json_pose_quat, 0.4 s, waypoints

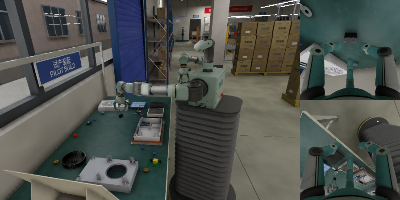R 324 -344 1047, 0 0 -100, -63 78 0, 53, tips 0 -34 147, 30 17 147, -30 17 147. L 723 118 883, 27 -4 -96, -47 87 -17, 52, tips 0 34 146, 29 -17 146, -30 -17 146. Base. Camera -269 1241 1545, 48 -80 -36, -86 -50 -3
{"right": {"position": [0.324, -0.344, 1.047], "rotation": [0.001, -0.331, 0.944, -0.001], "gripper": 0.053, "thumb": [0.000, -0.034, 0.147], "index": [0.030, 0.017, 0.147], "middle": [-0.030, 0.017, 0.147]}, "left": {"position": [0.723, 0.118, 0.883], "rotation": [0.128, -0.250, 0.958, -0.054], "gripper": 0.052, "thumb": [0.000, 0.034, 0.146], "index": [0.029, -0.017, 0.146], "middle": [-0.030, -0.017, 0.146]}, "base": [0.000, 0.000, 0.000]}

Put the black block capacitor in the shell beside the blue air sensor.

{"left": {"position": [0.721, 0.119, 0.847], "gripper": 0.053, "index": [0.030, -0.017, 0.146], "middle": [-0.030, -0.018, 0.147]}}
